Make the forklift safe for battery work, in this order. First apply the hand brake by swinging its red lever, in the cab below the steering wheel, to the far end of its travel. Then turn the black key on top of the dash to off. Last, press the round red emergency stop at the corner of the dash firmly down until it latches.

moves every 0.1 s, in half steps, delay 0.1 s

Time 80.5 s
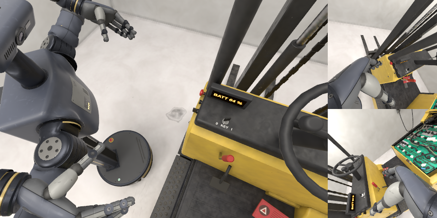C562 R476576258570541559553526419096t515488623i521606624m504606625r487607622l472604602e418604193 L461581368554549431441463428096t515512623i521394624m504394625r487393622l472396602e408581455

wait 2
Ri501500500r500489501l500498501
Ri502500500m501500500r500458494l502476507
Rm502500500r502437467l506446496
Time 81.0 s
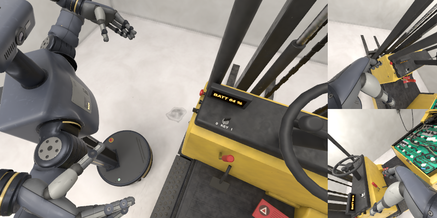C562 R476576258570541559553526419096t515488623i521606624m504606625r487604622l472604603e418604193 L461581368554549431441463428096t515512623i521394624m504394625r487393622l472396602e408581455

Rm502500500r503452448l507440467
Ri501500500l505464455
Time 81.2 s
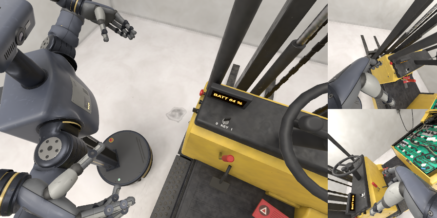C562 R476576258570541559553526419096t515488623i523605624m505606625r488560612l475574609e418604193 L461581368554549431441463428096t515512623i521394624m504394625r487393622l472396602e408581455

Rl501491466
Rl500501485
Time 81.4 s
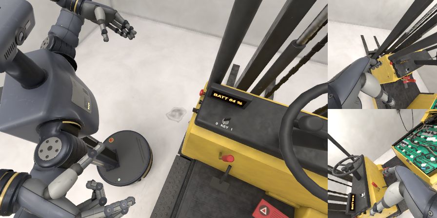C562 R476576258570541559553526419096t515488623i523605624m506606625r490540574l479537575e418604193 L461581368554549431441463428096t515512623i521394624m504394625r487393622l472396602e408581455

Rt500501500i500499500m500499500r500500495
R512500500498500500500t500509501i500488501m500491500l500501498e494492503
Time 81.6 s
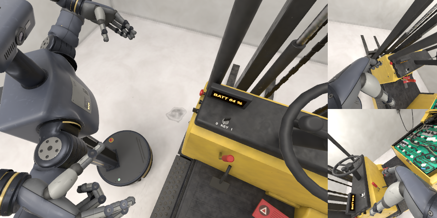C562 R476576258570541559553526419096t515488623i524605624m506606625r490540570l479538562e418604193 L461581368554549431441463428096t515512623i521394624m504394625r487393622l472396602e408581455

R530502499492500503500t500511501i500485501m500488500e482482503
R556508498487502506500t500514501i500487500m500488500e496470503
